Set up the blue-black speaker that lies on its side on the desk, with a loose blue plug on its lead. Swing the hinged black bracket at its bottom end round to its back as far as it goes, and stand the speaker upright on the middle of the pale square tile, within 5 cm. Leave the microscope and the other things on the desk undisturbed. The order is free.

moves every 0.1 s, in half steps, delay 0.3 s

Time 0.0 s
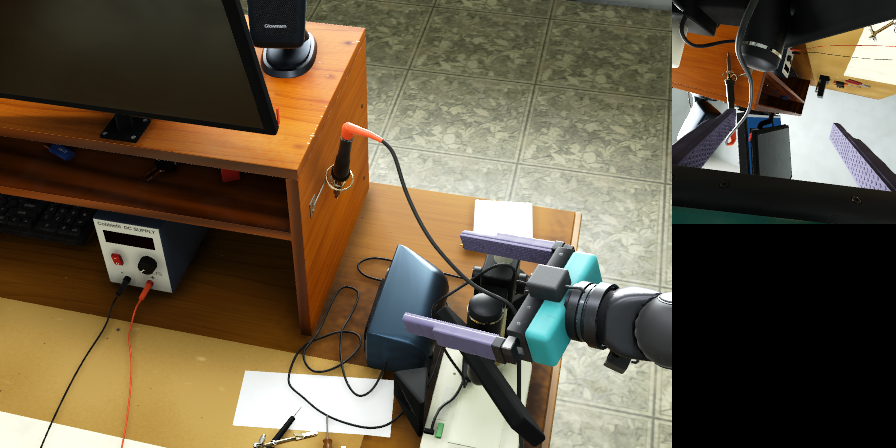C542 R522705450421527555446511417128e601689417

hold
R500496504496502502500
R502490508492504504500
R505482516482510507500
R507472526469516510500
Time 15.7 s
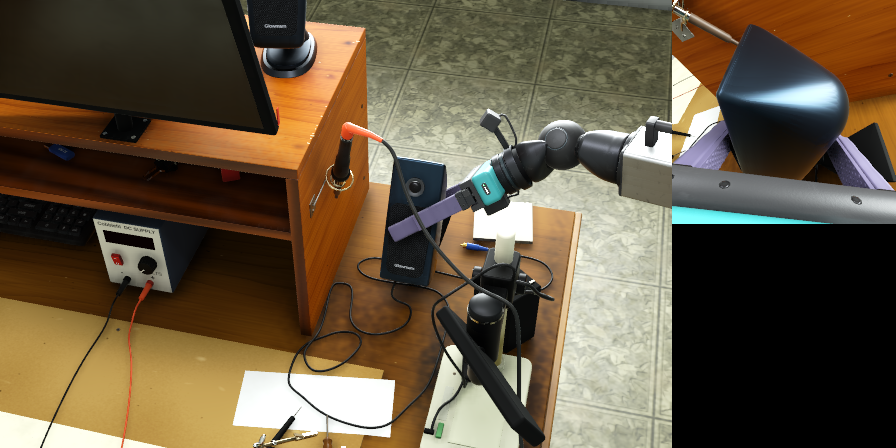C542 R516759535415553500529545585101e596719520

R565496559533526486500
R563508557533524486500
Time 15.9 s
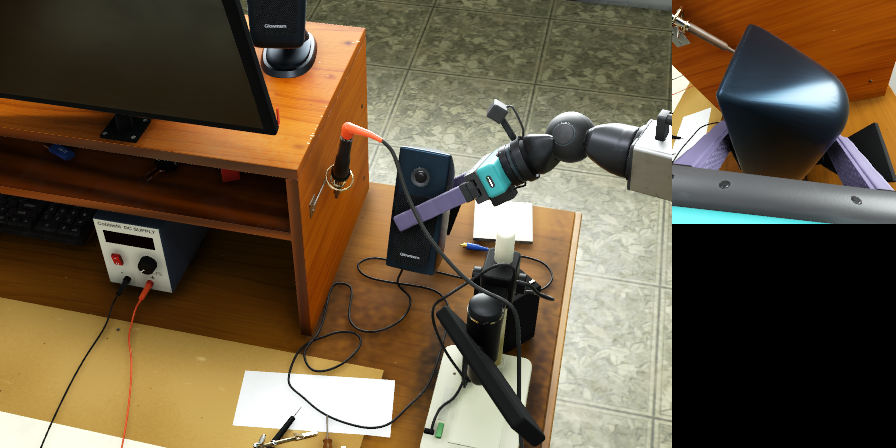C542 R520756538418556510536537586101e598714517

R559516553529522487500
R546514542522516491500
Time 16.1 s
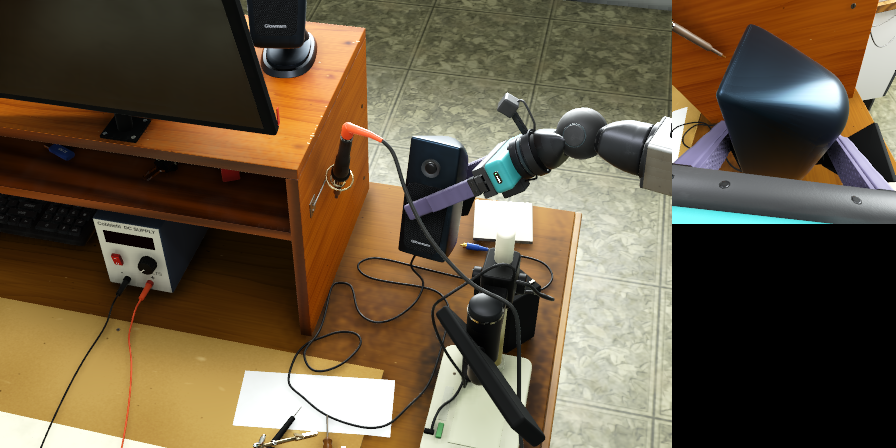C542 R526754544422558523545526586101e601711514

R531508528514510495500
R515504513508506496500
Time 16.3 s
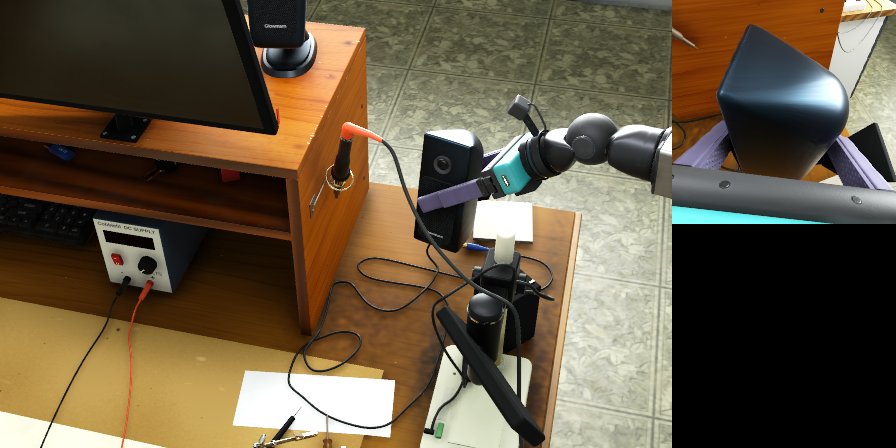C542 R533755550428559537554513583101e604712511

R506500504
hold
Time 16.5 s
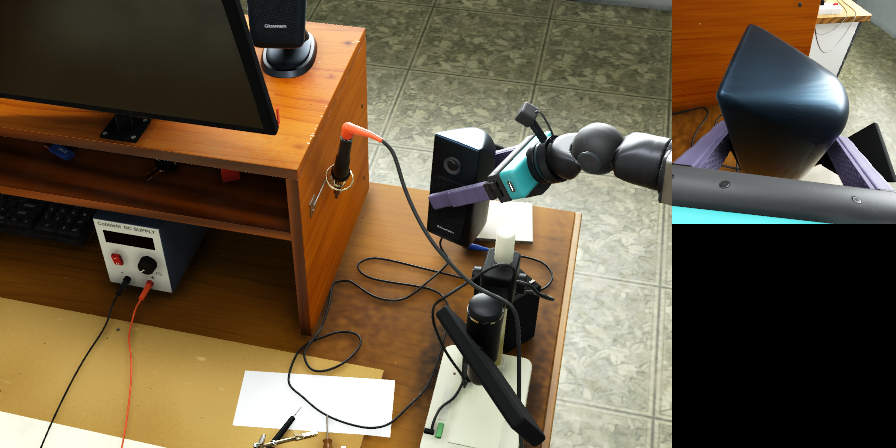C542 R538757555433557546559504581101e606714509

hold
R506500504
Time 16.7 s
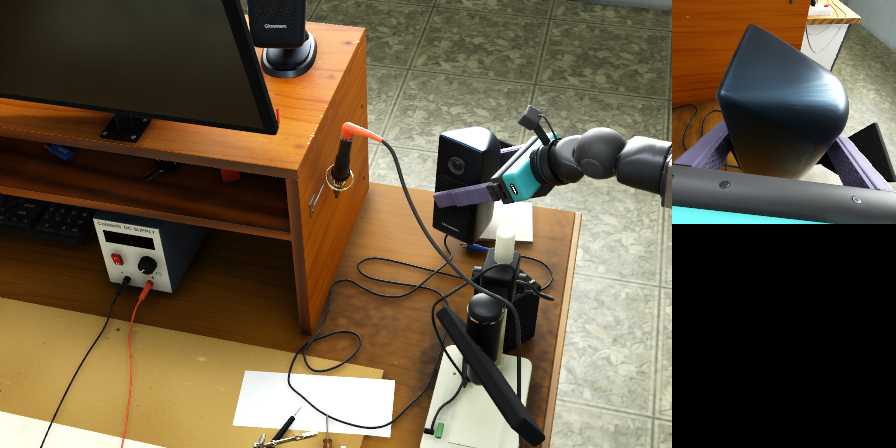C542 R540758557435557550561501579101e607715508

R509502511
R519508523500502498500
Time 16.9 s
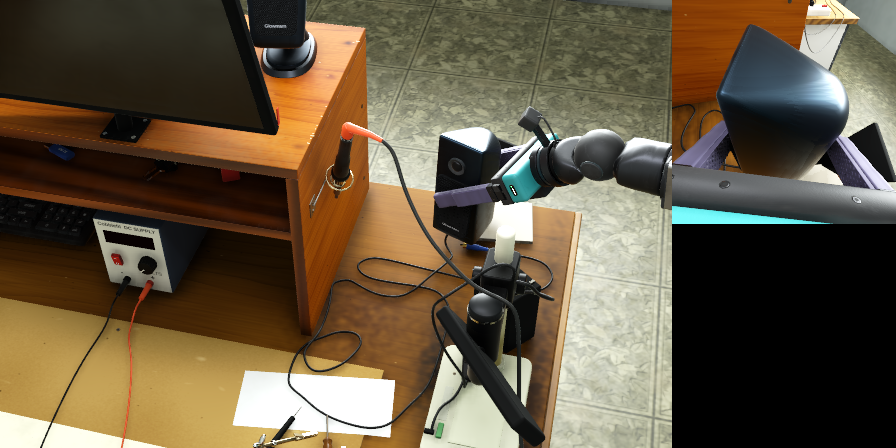C542 R540758557435557550561500579101e607715508

R526514533
R528518538
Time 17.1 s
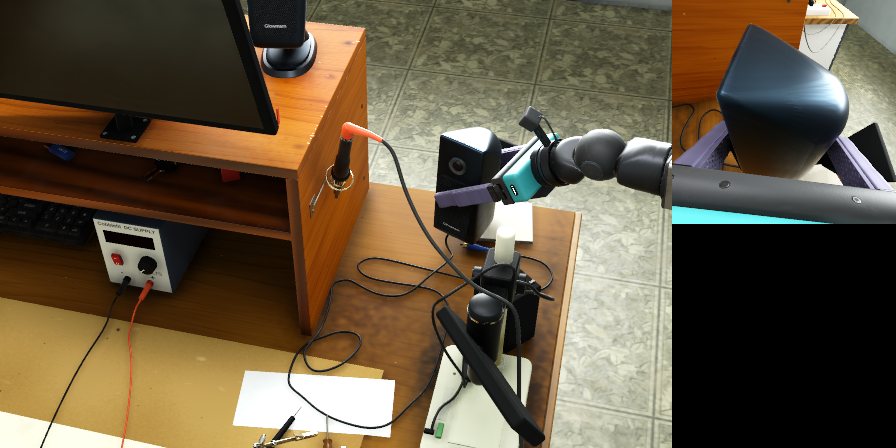C542 R540758558435557550561500579101e607716509

R528518536498502498500
R523518525
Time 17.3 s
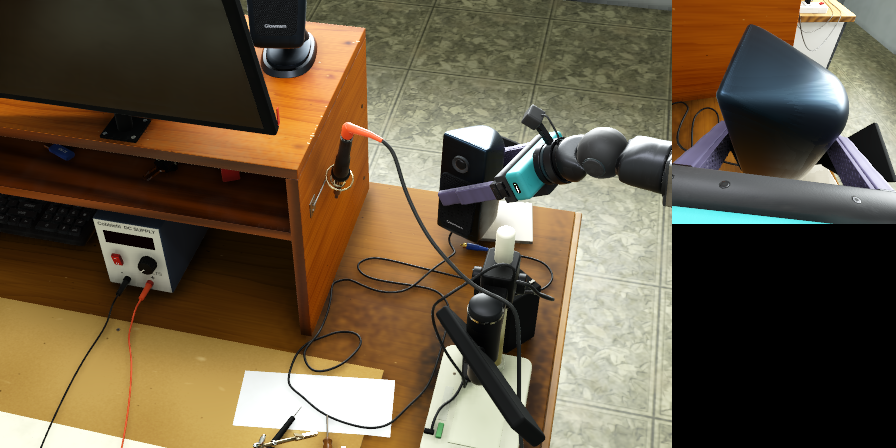C542 R543760561436557551562500579101e608716510

R513516515
R508514506
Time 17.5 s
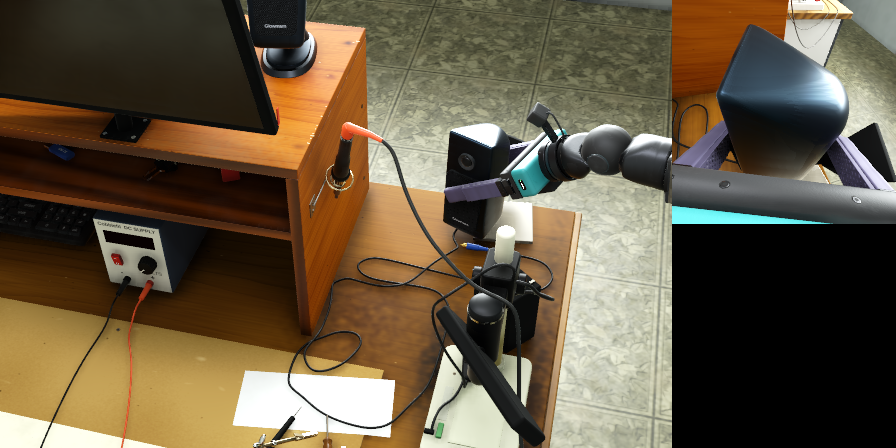C542 R545762565436557551562500579101e610718514

R502510502
R500508500
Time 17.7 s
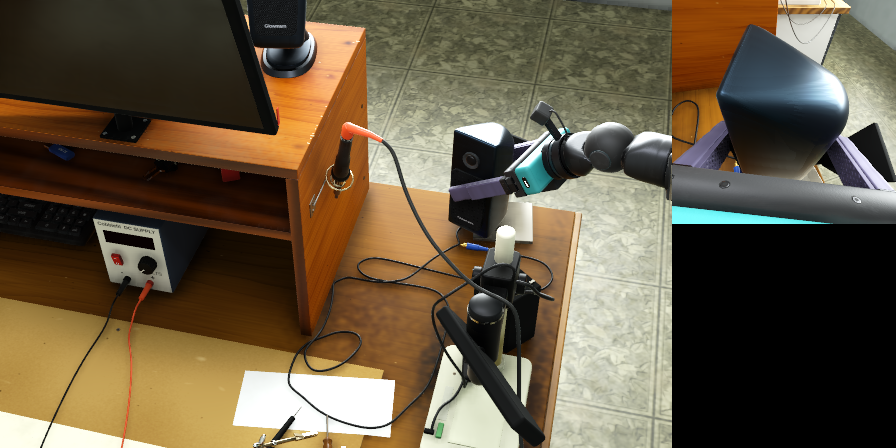C542 R547764567436558550562501578101e611719517

R500506500
hold
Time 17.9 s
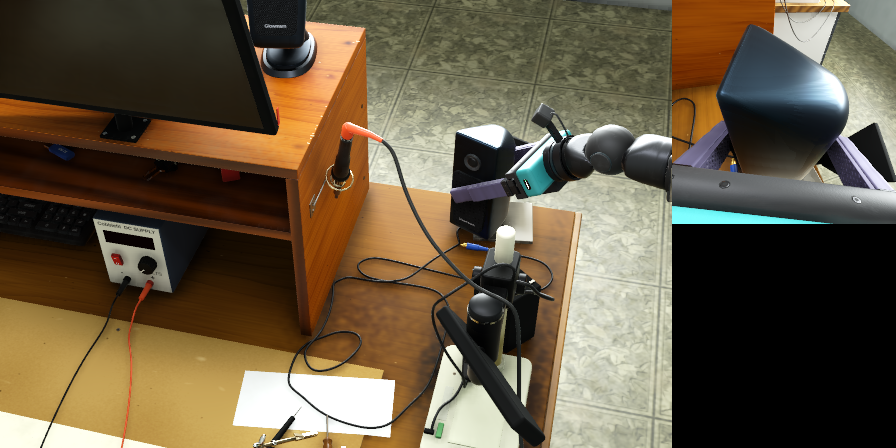C542 R548765568436558550562501578101e612721517

hold
R500498500
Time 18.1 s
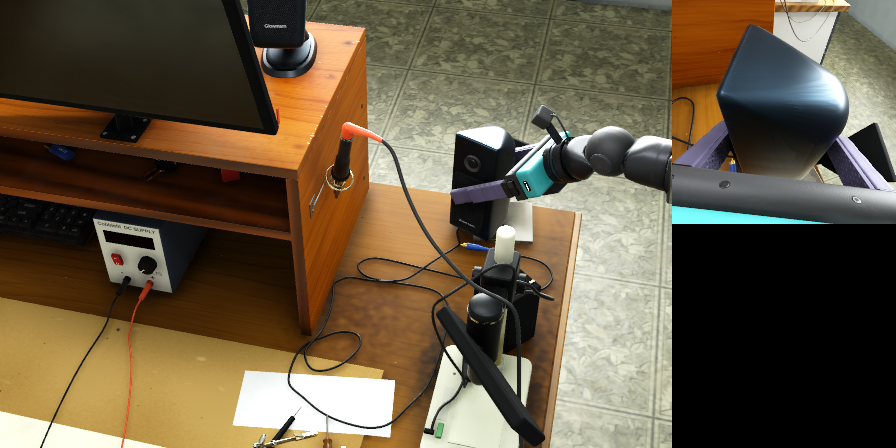C542 R548766568436558551563501578101e612721517

hold
hold
hold
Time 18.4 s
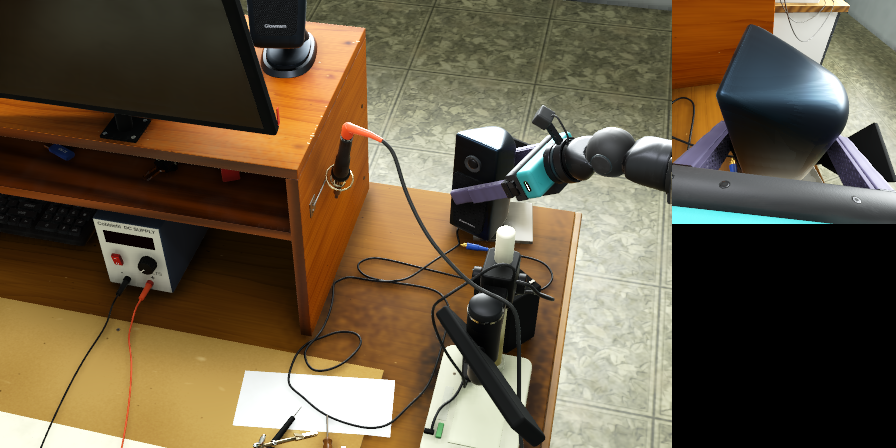C542 R548766568436558551563501578101e612722517

R500498500
hold
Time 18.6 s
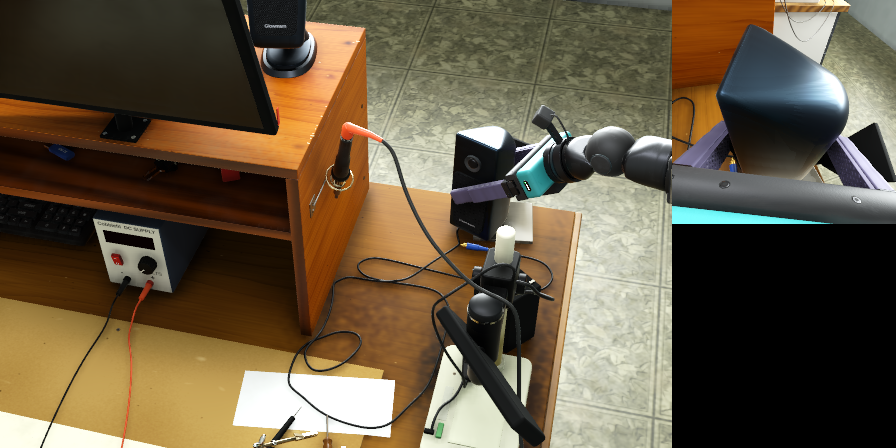C542 R548766568436558551563501578101e612721517

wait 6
R500500500500500500522
hold
hold
hold
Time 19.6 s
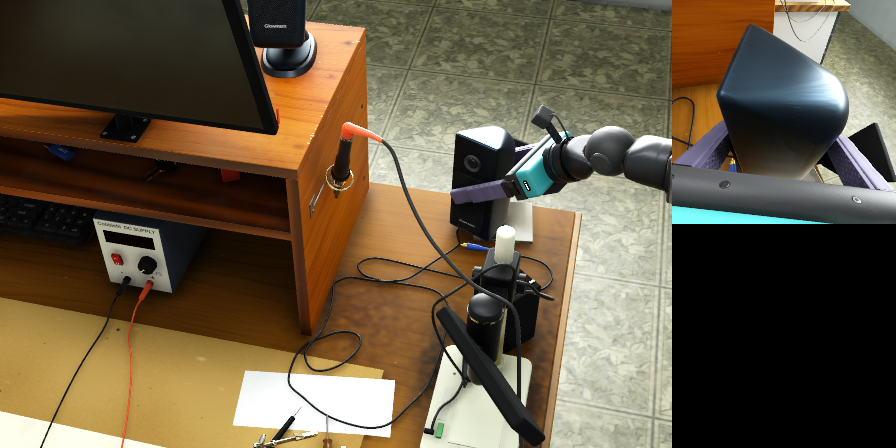C542 R548766568436558550562501578101e612721517

hold
hold
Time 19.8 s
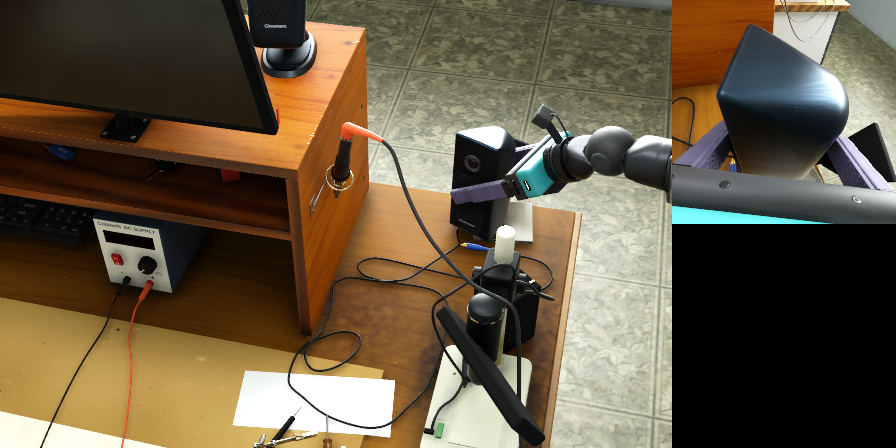C542 R548766568436558550563501578101e612721518

R500500498
R506498494
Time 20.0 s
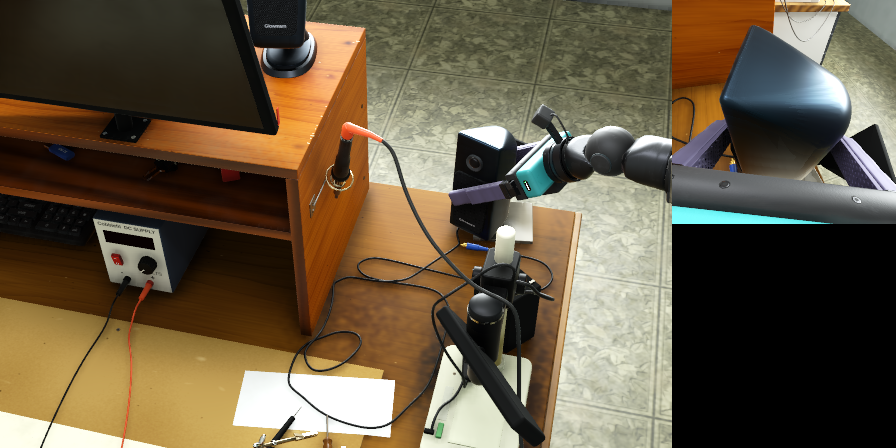C542 R548766568436558550562501578121e612721518

R513492491
R525478481
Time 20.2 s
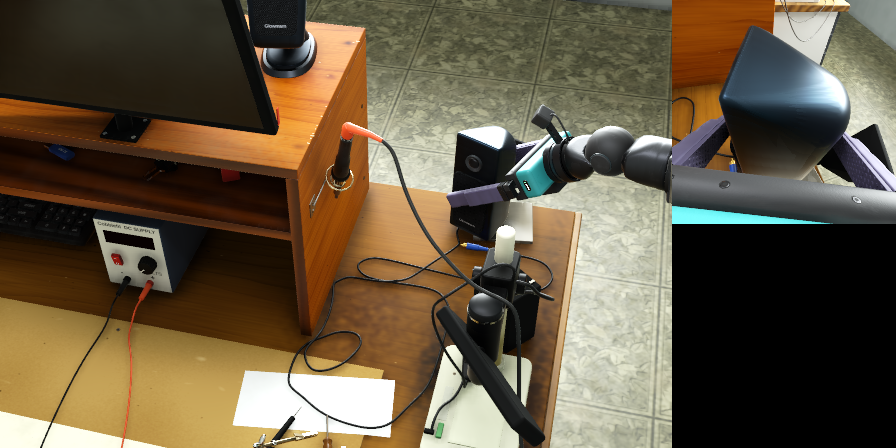C542 R548766568436558550563501578123e612721518

R536464470
R542448464
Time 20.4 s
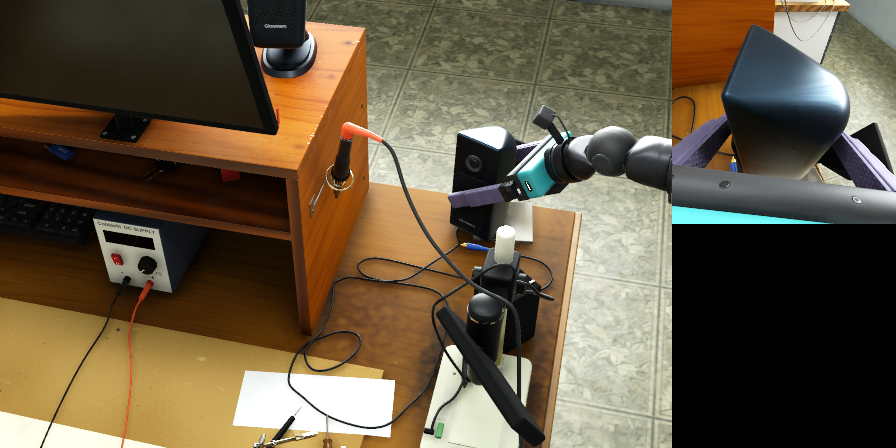C542 R549765567436558550562501578123e613721517

R542436464
R536424470
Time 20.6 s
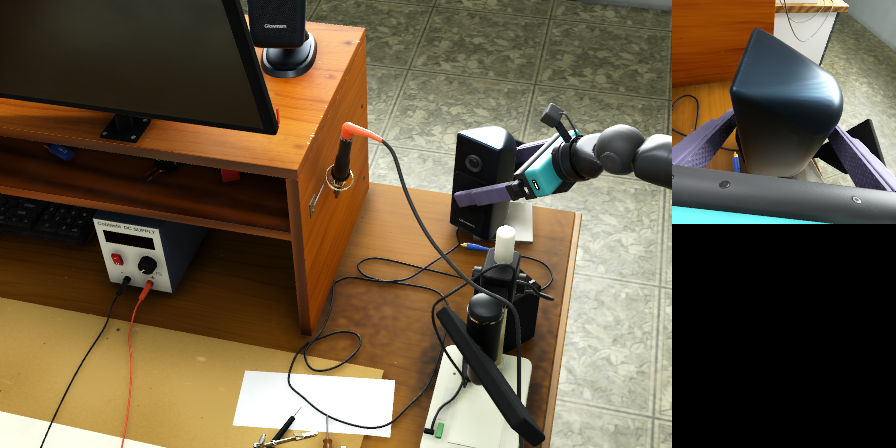C542 R552763565436558551563501578123e615719515

R529418476
R521420483
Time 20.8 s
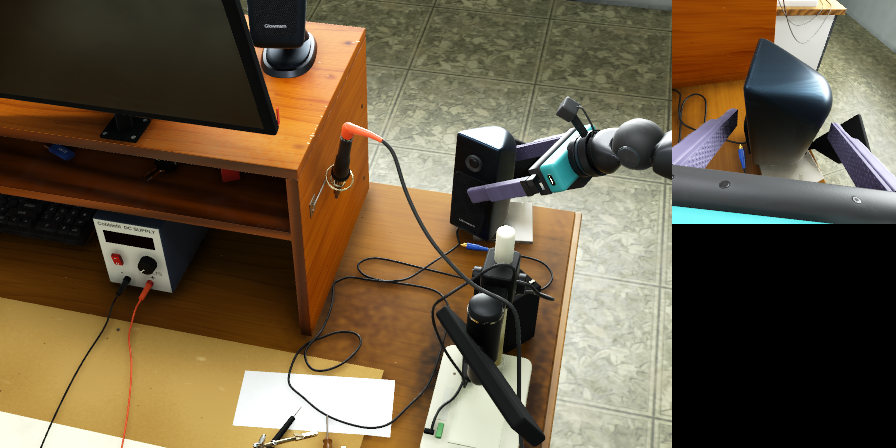C542 R557756561436558551563501578123e620715511

R515428487
R508446492
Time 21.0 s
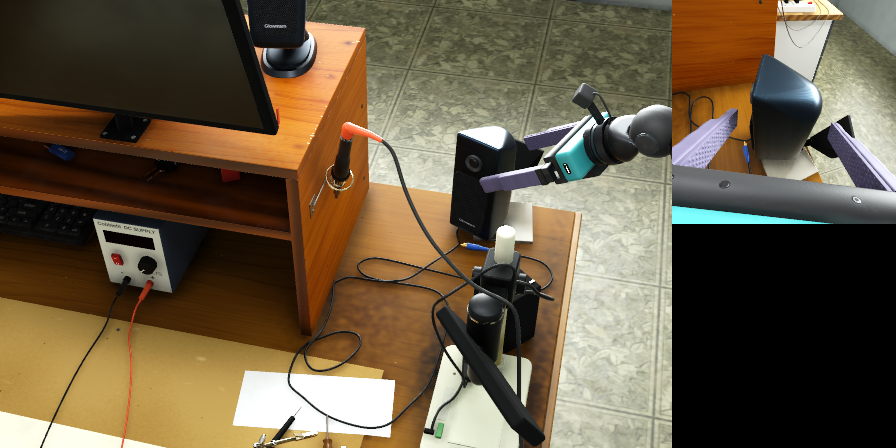C542 R560748558436558550563501578123e624708508

R506466494
R502486498
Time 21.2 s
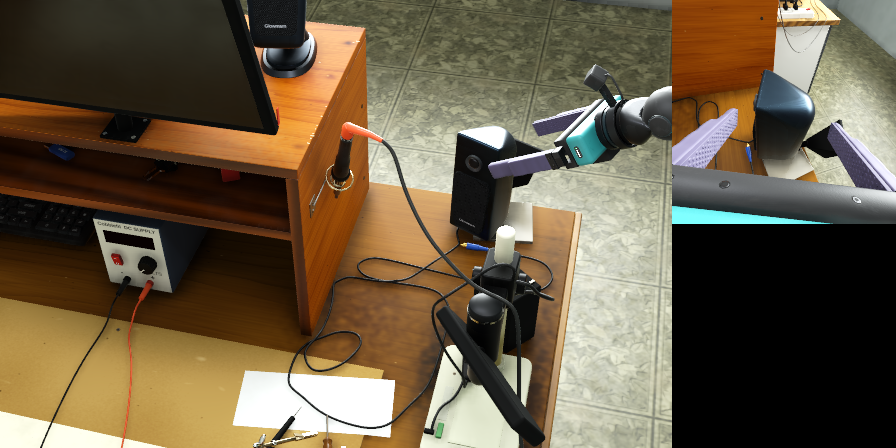C542 R563740556436558550563501578123e626701506

R500496500
hold
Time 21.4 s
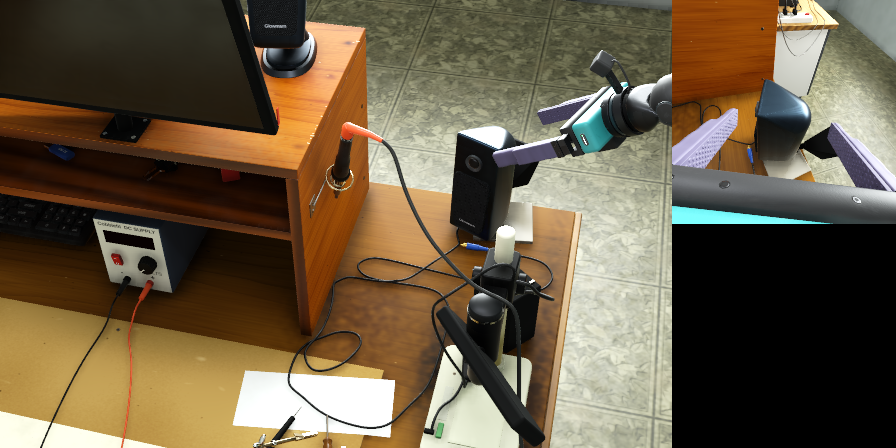C542 R563734555436559550562501578123e628696505

hold
hold
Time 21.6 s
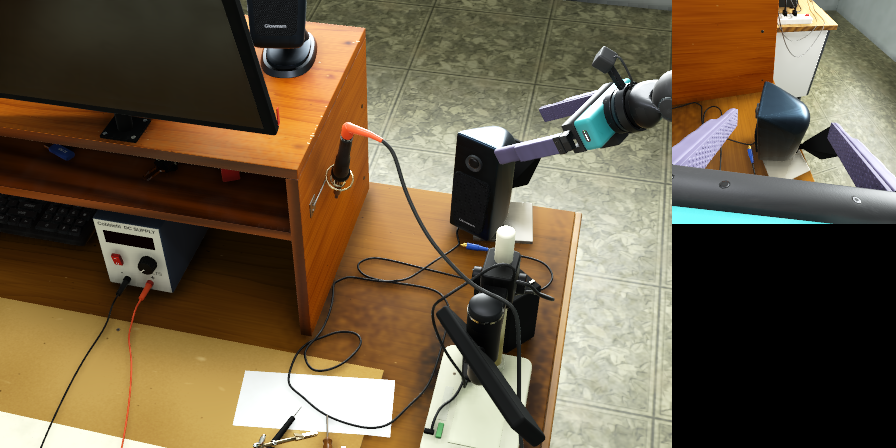C542 R564733555436559550563501578123e628694505

hold
hold
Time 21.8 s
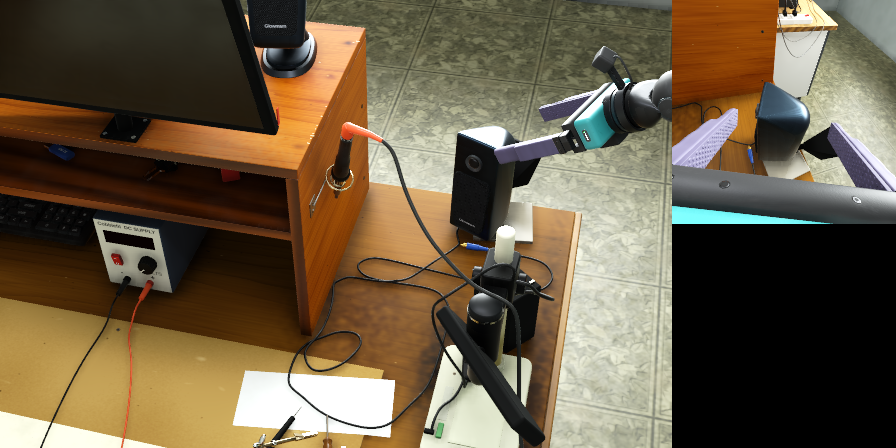C542 R564733555436558550562501578123e628694505

hold
hold
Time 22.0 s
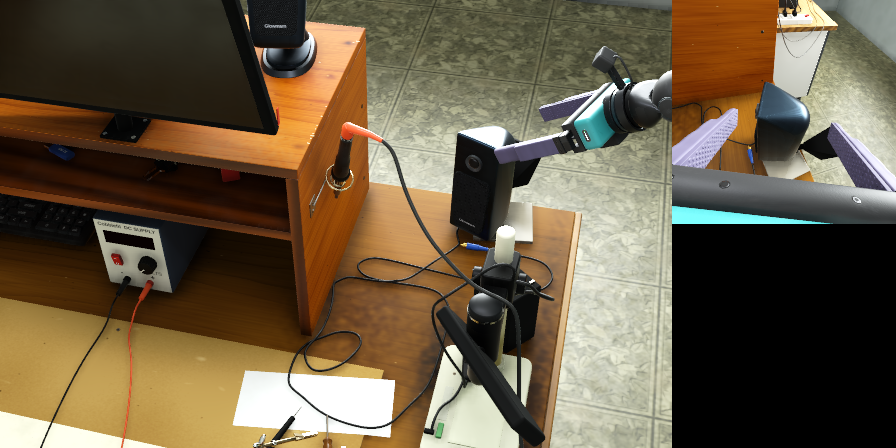C542 R564733555436558550563501578123e628694505

hold
hold
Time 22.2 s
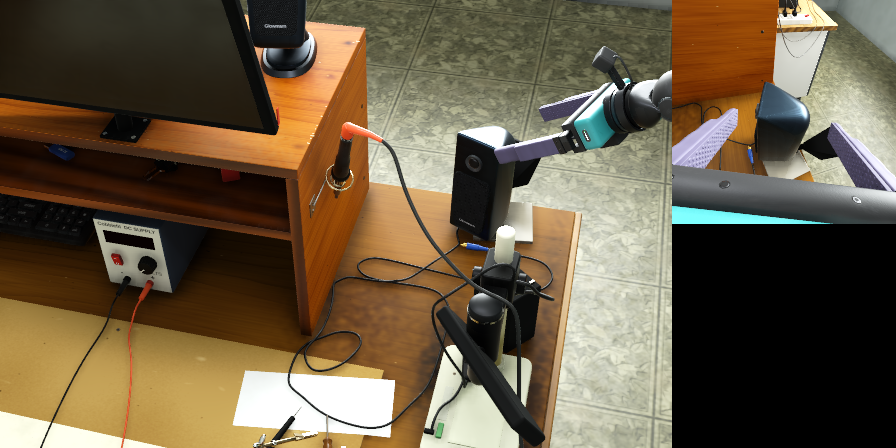C542 R564733555436558550563501578123e628694505

done
